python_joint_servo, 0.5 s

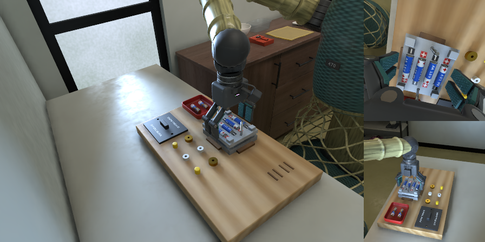R joints 117 14 67 95 -64 -74 -29, 709 122 74, 0 0 -100, 98 19 0, 112. Torso joints 478. Camera 982 591 504, -22 -77 -60, -93 35 -11
arm.servo_j([2.038, 0.237, 1.178, 1.653, -1.125, -1.289, -0.504])
arm.gripper.move(0.112)
torso.move(0.478)

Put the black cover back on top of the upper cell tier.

arm.servo_j([2.108, 0.231, 1.240, 1.599, -1.049, -1.386, -0.525])
